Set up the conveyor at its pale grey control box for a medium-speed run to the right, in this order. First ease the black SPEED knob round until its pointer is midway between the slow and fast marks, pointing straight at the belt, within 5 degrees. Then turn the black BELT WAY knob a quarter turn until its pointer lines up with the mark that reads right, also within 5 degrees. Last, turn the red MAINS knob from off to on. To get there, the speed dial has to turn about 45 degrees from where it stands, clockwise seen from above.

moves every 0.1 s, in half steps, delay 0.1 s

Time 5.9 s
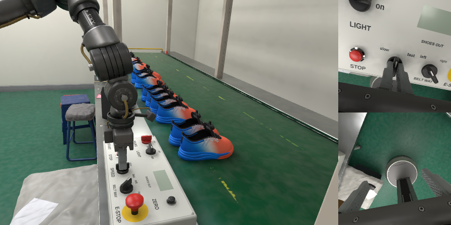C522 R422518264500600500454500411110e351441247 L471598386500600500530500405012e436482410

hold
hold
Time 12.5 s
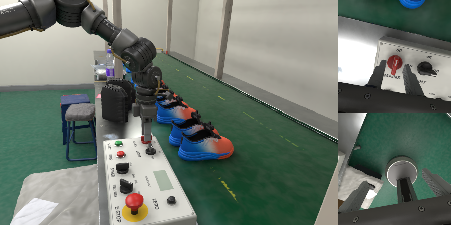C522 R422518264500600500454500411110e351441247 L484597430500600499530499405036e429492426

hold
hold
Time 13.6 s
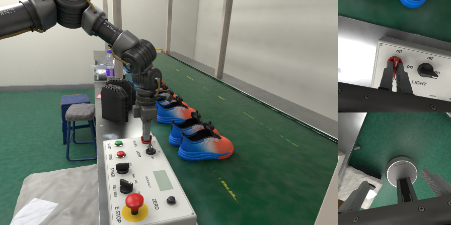C522 R422518264500600500454500411110e351441247 L484598430500600500528500404009e430493426

L498500499500590500500
L498500499500608500500
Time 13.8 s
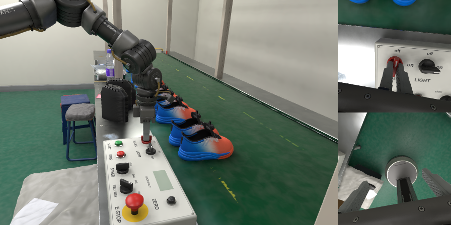C522 R422518264500600500454500411110e351441247 L484598430500600500510500401009e431492424

L498500499501614498500
L498500499500616500500
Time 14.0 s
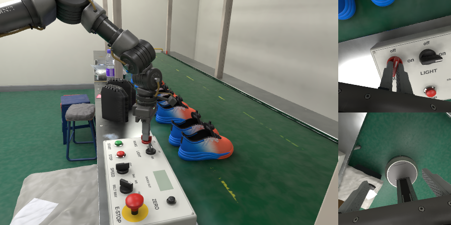C522 R422518264500600500454500411110e351441247 L484598430500600500476500403009e432490422

L498500499500616500500
L499500498500606500500
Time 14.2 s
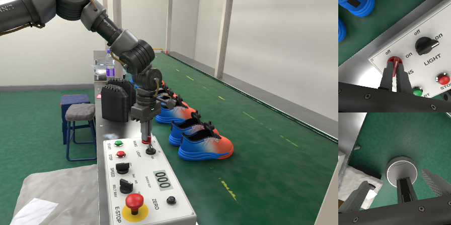C522 R422518264500600500454500411110e351441247 L484598430500600500433500425009e434487418

L499500498500586500500
L499500498500558500500
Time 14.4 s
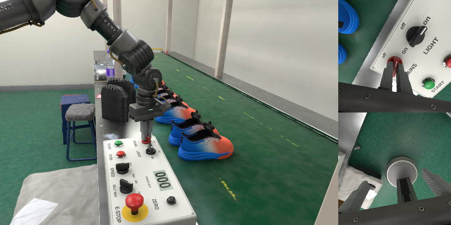C522 R422518264500600500454500411110e351441247 L484598430500600500416500446009e434486417

L497500497500528500500
hold
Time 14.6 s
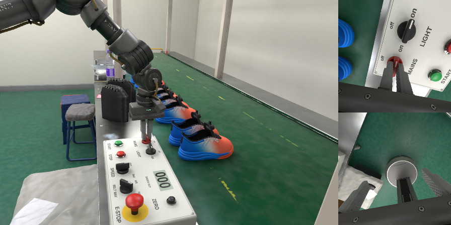C522 R422518264500600500454500411110e351441247 L484598430500600500406500466009e435485415

hold
L497500497500500500527
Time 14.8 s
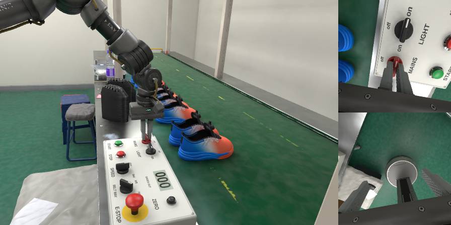C522 R423518264500600500454500411110e351441247 L484598430500600500405500470009e435485415

hold
hold
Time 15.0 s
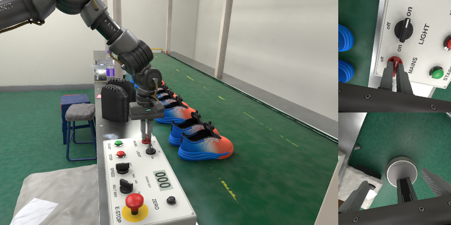C522 R423518264500600500454500411110e351441247 L484598430500600500405500470011e435485415

hold
L500496500
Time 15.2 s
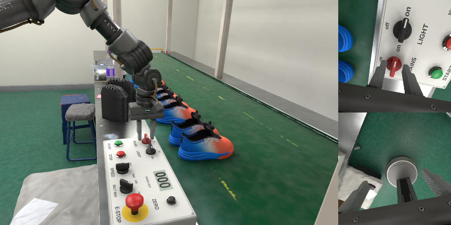C522 R422518264500600500454500411110e351441247 L484598430500600500405500470036e435485415

L500478500
L500452500500500500520
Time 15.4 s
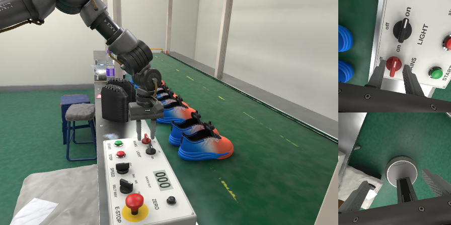C522 R422518264500600500454500411110e351441247 L484598430500600500405500470036e435485415

L500424500
L500408500500500500540
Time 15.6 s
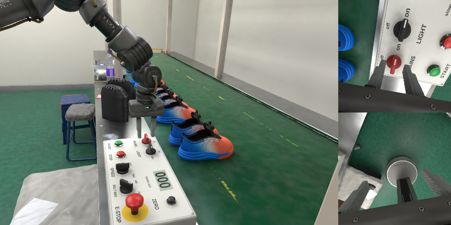C522 R423518264500600500454500411110e351441247 L484593430500600500405500470036e433480414

L500410500
L498426499
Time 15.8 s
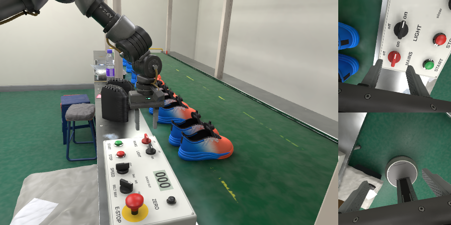C522 R422518264500600500454500411110e351441247 L484586430501600500405500470057e431477413

L498456499
L501482498
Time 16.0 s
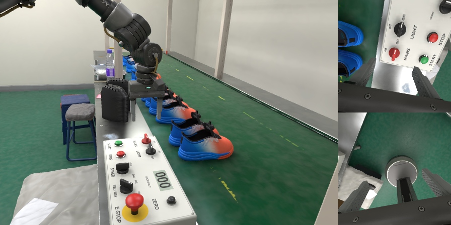C522 R422518264500600500454500411110e351441247 L484578430501600500405501470076e429472412

L500498500
hold
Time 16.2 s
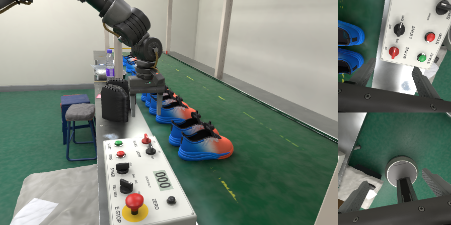C522 R422518264500600500454500411110e351441247 L483575430500600500405500470076e428471411

hold
hold
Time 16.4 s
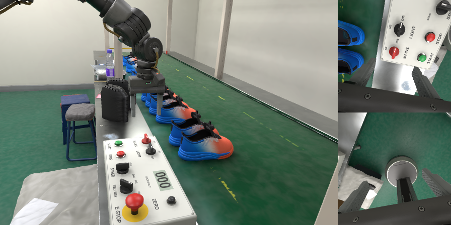C522 R422518264500600500454500411110e351441247 L484576430500600500405500470076e428471411

hold
hold
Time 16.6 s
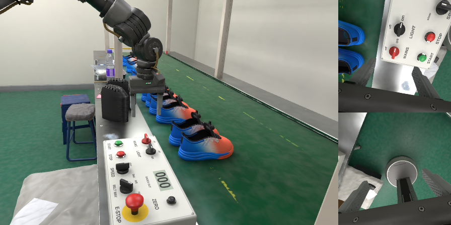C522 R422518264500600500454500411110e351441247 L484575430500600500405500470076e428471411

hold
hold
